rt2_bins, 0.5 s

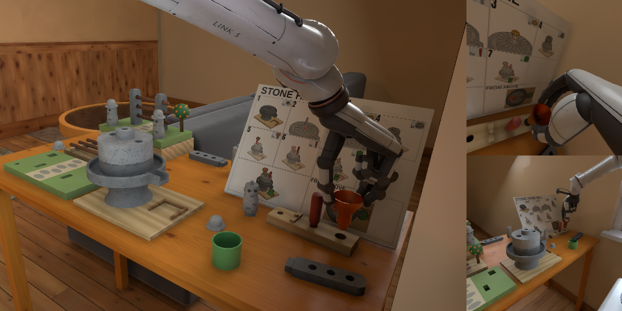R 640 -288 117, 0 0 -100, 71 -71 0, 52, tips 22 28 176, 33 101 178, 9 102 178, -14 58 83, -30 58 75. Camera 5 -411 414, 80 49 -35, 53 -84 5

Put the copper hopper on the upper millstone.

0 128 128 134 128 128 128 186 128 128 128 128 128 128 128 128 128 128 130 127 127 129 126
